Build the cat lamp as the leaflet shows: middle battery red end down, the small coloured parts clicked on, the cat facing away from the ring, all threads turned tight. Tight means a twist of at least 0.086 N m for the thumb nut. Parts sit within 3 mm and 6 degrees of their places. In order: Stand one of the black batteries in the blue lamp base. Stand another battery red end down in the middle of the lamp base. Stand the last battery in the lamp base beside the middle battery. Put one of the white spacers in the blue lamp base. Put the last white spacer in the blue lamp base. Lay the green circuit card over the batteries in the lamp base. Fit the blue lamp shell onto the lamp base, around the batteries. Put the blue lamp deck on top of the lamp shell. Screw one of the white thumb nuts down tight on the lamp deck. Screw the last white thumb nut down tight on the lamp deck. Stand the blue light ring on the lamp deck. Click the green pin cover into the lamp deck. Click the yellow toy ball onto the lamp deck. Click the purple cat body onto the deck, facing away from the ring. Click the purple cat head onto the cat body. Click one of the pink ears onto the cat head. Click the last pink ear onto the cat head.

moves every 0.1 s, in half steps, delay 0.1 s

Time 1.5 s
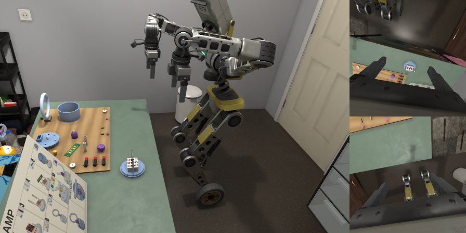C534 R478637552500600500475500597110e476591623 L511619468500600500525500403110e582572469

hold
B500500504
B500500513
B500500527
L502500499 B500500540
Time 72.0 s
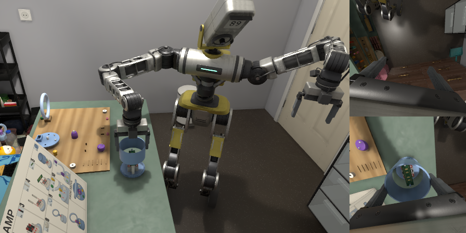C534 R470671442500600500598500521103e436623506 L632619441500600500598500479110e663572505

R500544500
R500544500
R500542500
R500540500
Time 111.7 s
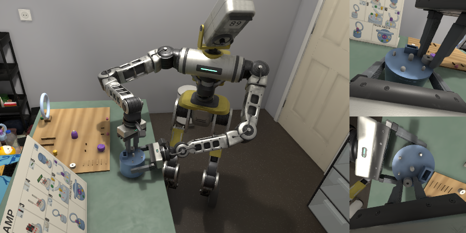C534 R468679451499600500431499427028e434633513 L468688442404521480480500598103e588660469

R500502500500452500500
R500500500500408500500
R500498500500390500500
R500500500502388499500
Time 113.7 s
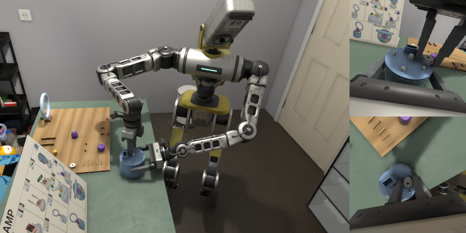C534 R468680451499600500508501600028e432626513 L467688442404521480480500598103e588660469

R500500500502386499500
R500500500501388502500e499488498
R500498500501388502500
R500498500502386499500
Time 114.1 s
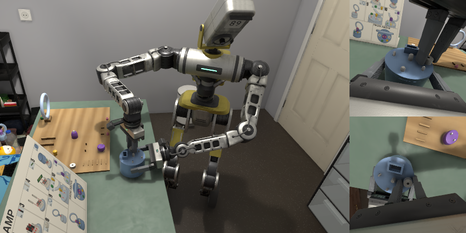C534 R468680451499600500429499571028e432625513 L468688442404521480480500598103e588660469

R500500500502386499500
R500500500500390500500
R500500500501408502500
R500500500501432502500
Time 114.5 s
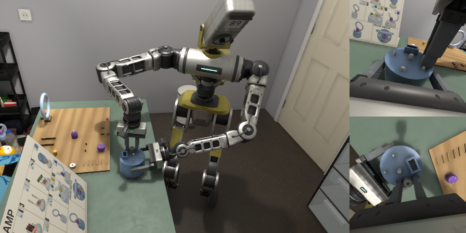C534 R468680451499600500400499493028e432623513 L468688442404521480480500598103e588660469

R500500500500464500500
R500500500500488500500
hold
hold
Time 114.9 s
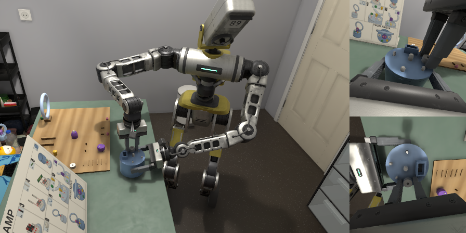C534 R468680451499600500408499462028e432623513 L467688442404521480480500598103e588660469

R500500500500502500490
hold
hold
hold
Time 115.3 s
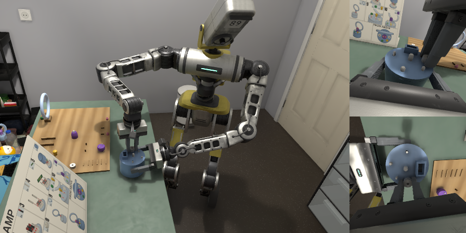C534 R468680451499600500407499462021e432623513 L468688442404521480480500598103e588660469

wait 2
R500500500500546500500
R500500500500594500500
R500500500499612498500
R501500502497614499500
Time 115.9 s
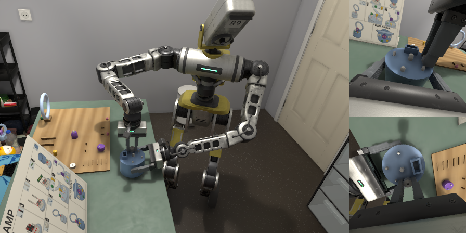C534 R468680451499600500400499496021e432624513 L467688442404521480480500598103e588660469

R501500502497614499500
R500500500500612500500e498496501
R500500500500612500500
R502500499498614501500
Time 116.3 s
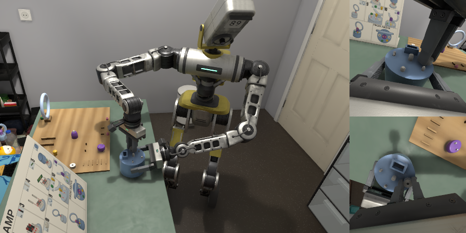C534 R468680451499600500432499573021e432624513 L467688442404521480480500598103e588660469

R502500499497614499500
R502500499497612499500
R499500498497614499500
R501500497497614499500
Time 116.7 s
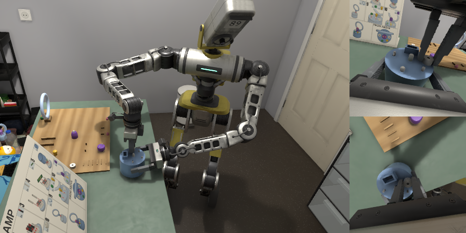C534 R468680451499600500512500599021e432625513 L468688442404521480480500598103e588660469

R501500497498614501500
R501500497498614501500
R500500496496612500500
R500500496496612500500
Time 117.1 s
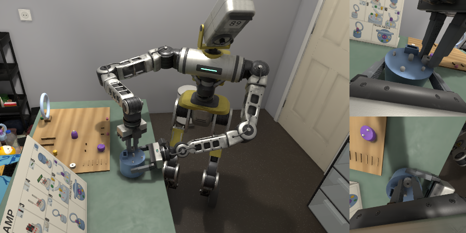C534 R468680451499600501583500555021e432627513 L468688442404521480480500598103e588660469

R501500497498614501500
R501500497498614501500
R501500497497612499500e500500500
R502500499497612499500
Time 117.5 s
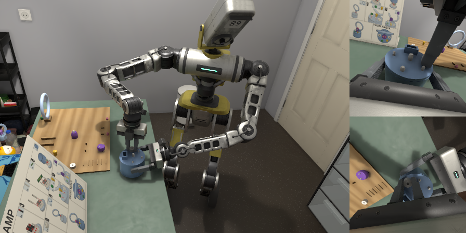C534 R468680451499600500596501473021e433629513 L468688442404521480480500598103e588660469

R499500498498614501500
R499500498498614501500
R500500500498614501500
R500500500498614501500
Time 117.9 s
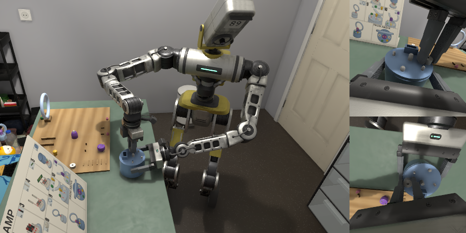C534 R468680451499600500542501409021e433630513 L468688442404521480480500598103e588660469

R500498500497612499500
R500498500499610498500
R498498501499592498500
R498498501500568500510
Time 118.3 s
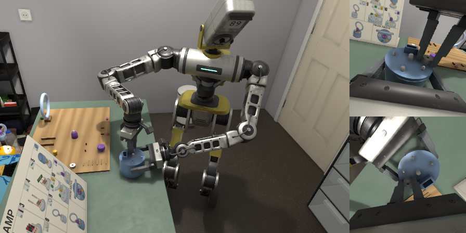C534 R468680451499600500459499409021e434632513 L467688442404521480480500598103e588660469

R498498501500538500507
R500500500
hold
R500500500500492500500
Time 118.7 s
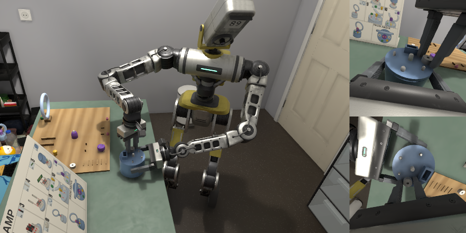C534 R468680451499600500432499427028e434633514 L467688442404521480480500598103e588660469

R500500500500454500500
R502500499501412502500
R500500500501394502500
R500500500502392499500e496486500
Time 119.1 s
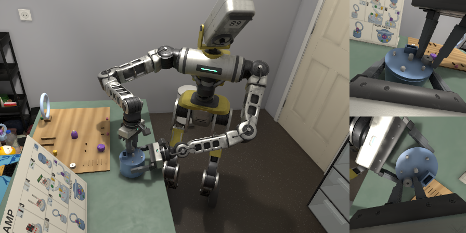C534 R468680451499600500461499408028e434632513 L467688442404521480480500598103e588660469

R500500500502392499500
R500500500500392500500
R500500500500392500500
R500500500501392502500
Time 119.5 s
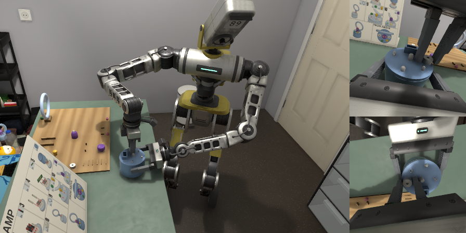C534 R468680451499600500541500409028e433630514 L468688442404521480480500598103e588660469

R500500500501392502500
R501500502502392499500
R501500502502392499500
R500500500500392500500
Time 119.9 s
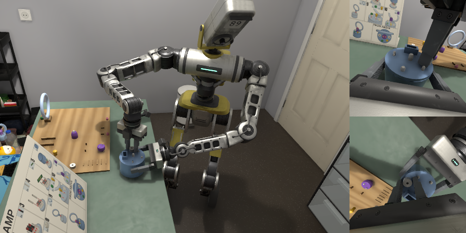C534 R468680451499600500595501468028e433629513 L468688442404521480480500598103e588660469

R499500498500392500500
R500500500501392502500
R500500500501392502500
R500500500502392499500
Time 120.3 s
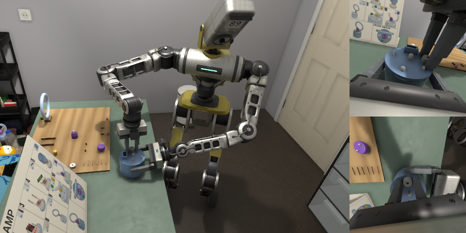C534 R468680451499600500588501548028e432628513 L467688442404521480480500598103e588660469

R500500500502392499500e499488498
R500500500501392502500
R500498500500392500500
R500500500502392499500
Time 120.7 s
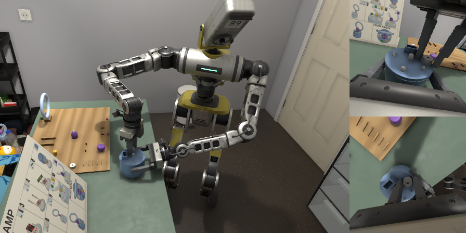C534 R468680451499600500524501597028e432626513 L467688442404521480480500598103e588660469

R500500500503392501500
R500500500501392502500
R500500500500392500500
R500500500502396499500
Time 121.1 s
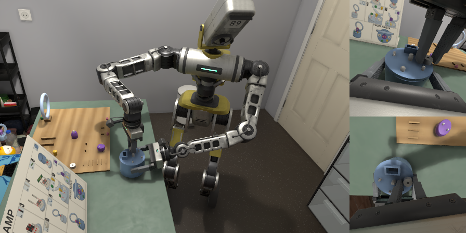C534 R468680451499600500445499584028e432625513 L467688442404521480480500598103e588660469

R500500500503412501500
R500500500501434502500
R500500500500464500500
hold
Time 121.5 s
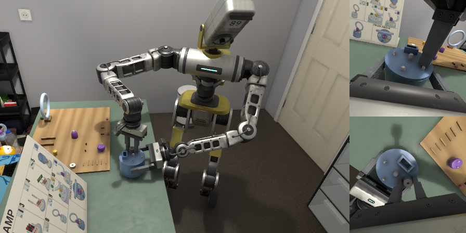C534 R468680451499600500405499532028e432624513 L467688442404521480480500598103e588660469

hold
R500500500500502500490
hold
R500500500500500500500
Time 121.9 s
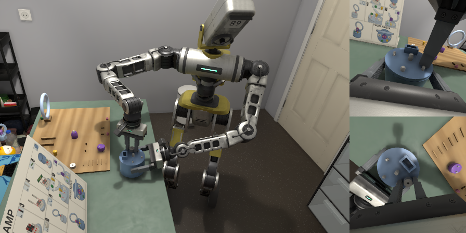C534 R468680451499600500404499528027e432624513 L467688442404521480480500598103e588660469

hold
hold
hold
R502500499500546500500
R502500499499594498500
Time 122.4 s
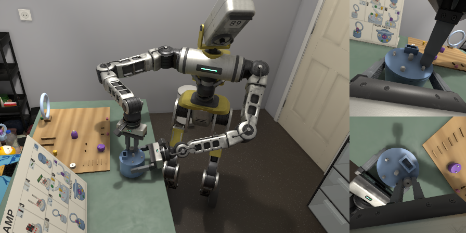C534 R468680451499600500405499532022e432624513 L467688442404521480480500598103e588660469

R500500500497610499500e498496501
R500500500498610501500
R500500500498610501500
R500500500497610499500
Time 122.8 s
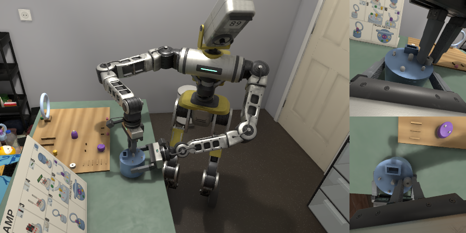C534 R468680451499600500459499591022e432624513 L468688442404521480480500598103e588660469

R500500500497610499500
R500500500497610499500
R500500500498610501500
R499500498498610501500
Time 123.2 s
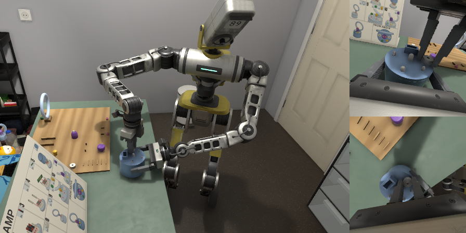C534 R468680451499600500541501591022e432626513 L468688442404521480480500598103e588660469

R499500498497610499500
R499500498497610499500
R499500498498612501500
R499500498498612501500
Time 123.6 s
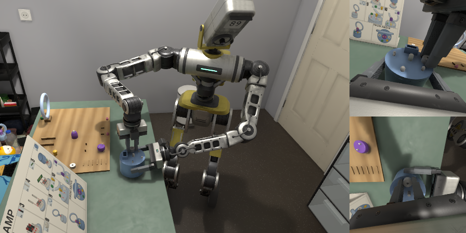C534 R468680451499600500595501530022e432627513 L468688442404521480480500598103e588660469

R500500500498610501500
R502500499498606501500
R502500499498592501500e500498500
R500500500498574501500
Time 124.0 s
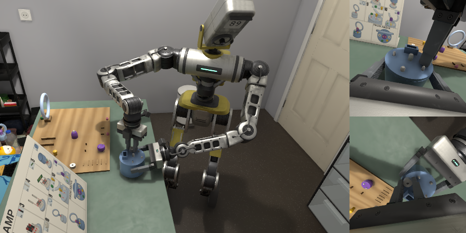C534 R468680451499600500587501451022e433629513 L467688442404521480480500598103e588660469

R500500500499566498500
R500500500499566498500
R500500500500566500500
R502500499500566500500
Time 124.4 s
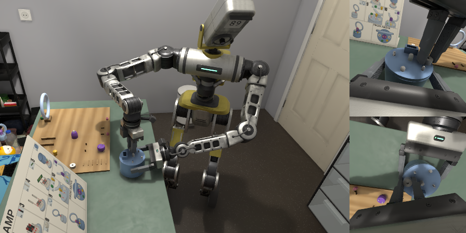C534 R468680451499600500552500415022e433629514 L468688442404521480480500598103e588660469

R500500500500566500500
R500500500498564501500
R500500500498566501500
R502500499500566500500
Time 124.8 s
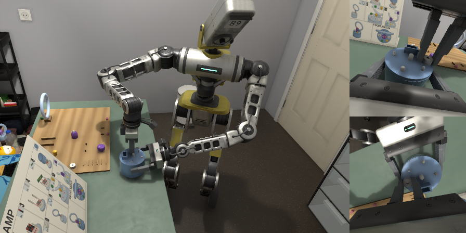C534 R468680451499600500505500400022e433630514 L468688442404521481480500598103e588659469

R500500500500566500500
R499500498499562498500
R500500500499540498500
hold
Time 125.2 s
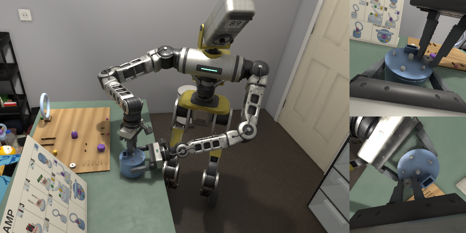C534 R468680451499600500460500408023e433632514 L468688442404521481480500598103e588659469

hold
hold
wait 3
R500500500500514500500
R500500500500528500500
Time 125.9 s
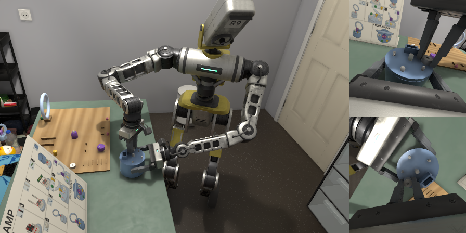C534 R468680451499600500457500410022e433632514 L468688442404521481480500598103e588659469

R500500500500534500500
R500500500498532501500
R500500500498520501500
hold
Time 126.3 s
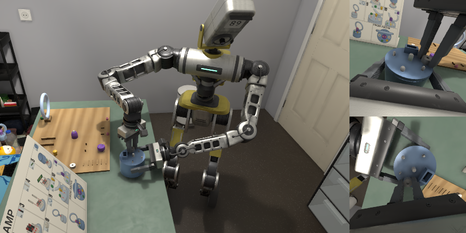C534 R468680451499600500437499422021e434633514 L468688442404521481480500598103e588659469

hold
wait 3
R500500500502500499508
hold
hold
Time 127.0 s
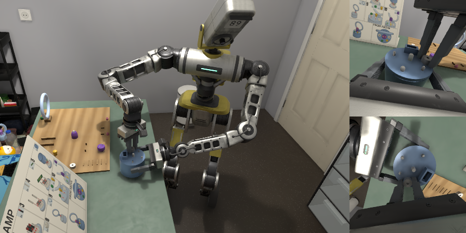C534 R468680451499600500436500423029e434633514 L468688442404521481480500598103e588659469

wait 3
R500492500
R498480501
R496466500500498500500
R486458500500490500507
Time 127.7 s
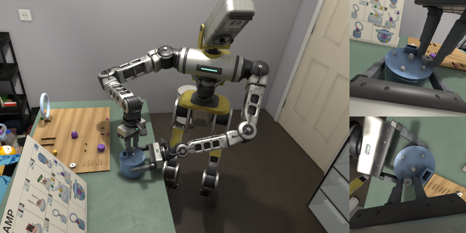C534 R468678451499600500436500423029e433632514 L468688442404521481480500598103e588659469

R452468495501472502500
R420486490503456501500
R401504483502450499500
R392518477500450500500
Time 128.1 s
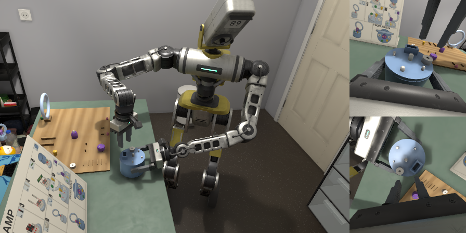C534 R458671450499600501453500412036e432628515 L468688442404521480480500598103e588660469

R390528474500452500500
R392532473500454500500
R395534470500456500500
R398538471498458501500
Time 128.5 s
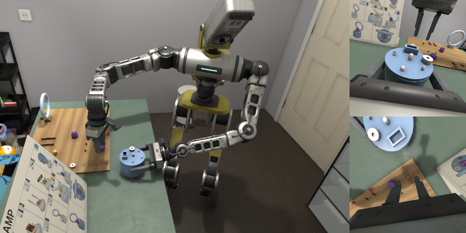C534 R434676444500600501487501401036e431627516 L468688442404521480480500598103e589660469

R407538474498460501500
R422538479498466501500
R443536485498474501500
R463532491498482501500
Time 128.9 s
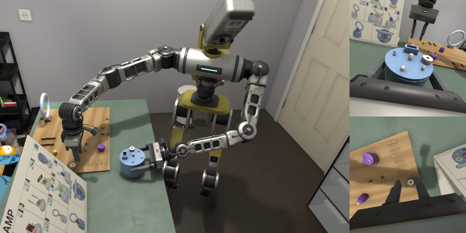C534 R414685439501600501516501401036e437627507 L468688442404521480480500598103e589660469

R482524495499490503500
R495516496
R499510498498500501500
hold
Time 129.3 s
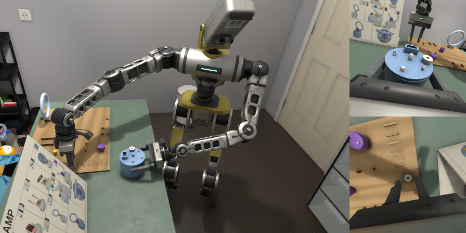C534 R409690438500600501525501403036e441628502 L468688442404521480480500598103e588660469

hold
hold
hold
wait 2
R502508499
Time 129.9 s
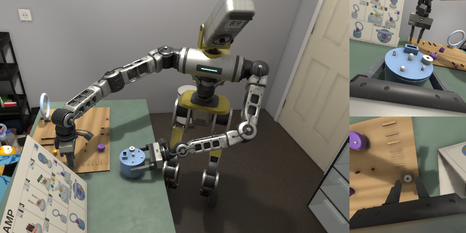C534 R409690438500600500525500403036e440628502 L468688442404521480480500598103e588660469

R503516501
R503522501
R500524500
R500520500
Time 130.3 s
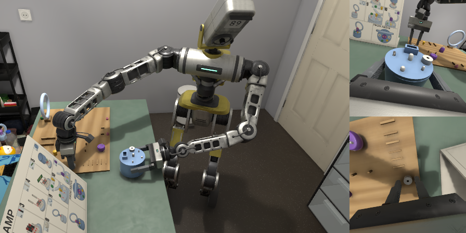C534 R409694438500600500525500403036e441629502 L468688442404521480480500598103e588660469

R500514500
hold
hold
R500500500500500500492
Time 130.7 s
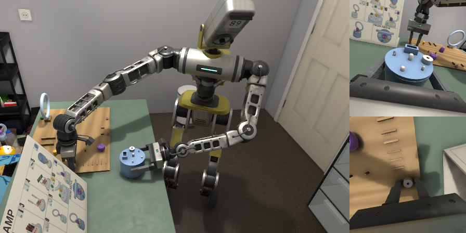C534 R409697438500600500525500403036e442631501 L468688442404521480480500598103e588660469

hold
hold
R500500500500500500492
hold
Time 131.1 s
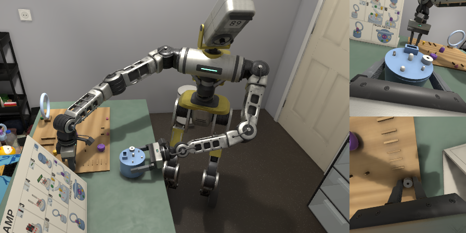C534 R409697438500600500525500403022e442631501 L468688442404521480480500598103e588660469

R500500500500500500492
hold
R500500500500500500492
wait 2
R500490500
R502480499500494500500
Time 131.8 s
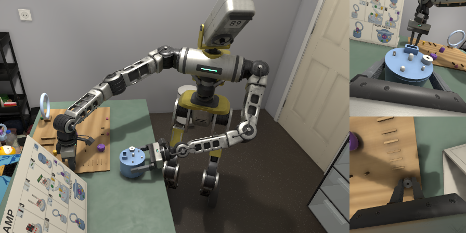C534 R409697438500600500525500403022e442631501 L468688442404521480480500598103e588660469

R514476503500466500500
R527476509500436500500
R535476510500418500500
R541476509500412500500
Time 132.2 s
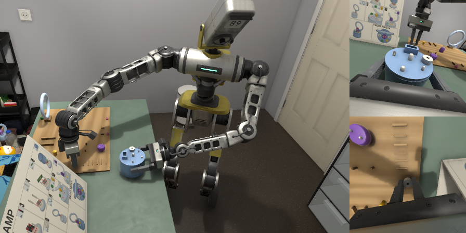C534 R412692438500600500548500413022e438630506 L468688442404521480480500598103e588660469

R545476507500410500500
R545476504500410500500
R546476501500410500500
R547476498500410500500
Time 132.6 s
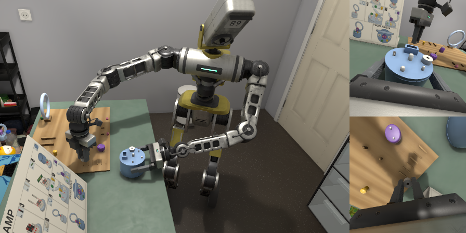C534 R422686440499600499593500463022e434628512 L468688442404521480480500598103e588660469

R546476497500410500500
R546476497500408500500
R547476496500408500500
R548476493501410502500
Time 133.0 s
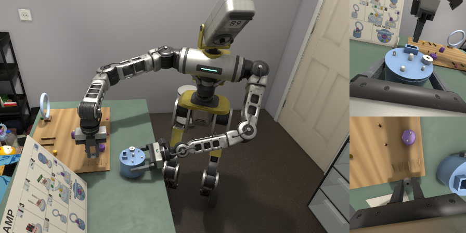C534 R432681440499600499595501532022e433626512 L468688442404521480480500598103e588660469

R547478491501410502500
R545480492501410502500
R547480491500410500500
R546482490502408499500
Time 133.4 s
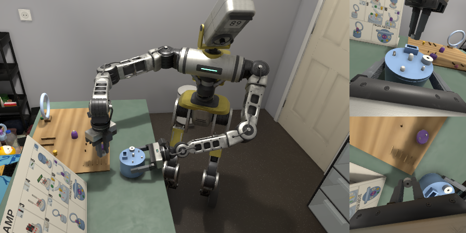C534 R443676438499600499553502585022e434625510 L468688442404521480480500598103e588660469

R546484490503408501500
R546484490501410502500
R546486490500410500500
R545490488500410500500
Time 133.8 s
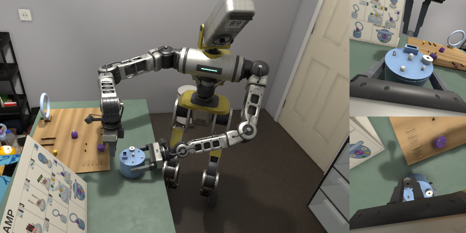C534 R453672436499600499485501599022e436623506 L468688442404521480480500598103e588660469

R545494488500410500500
R544498491501410502500
R543502493501408502500
R542508494502410499500
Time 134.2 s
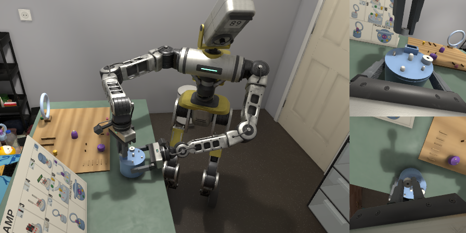C534 R463671434500600499426500567022e439622502 L468688442404521480480500598103e588660469

R535516499502422499500
R530524502502436499500
R517522501500464500500
R506516501500488500500
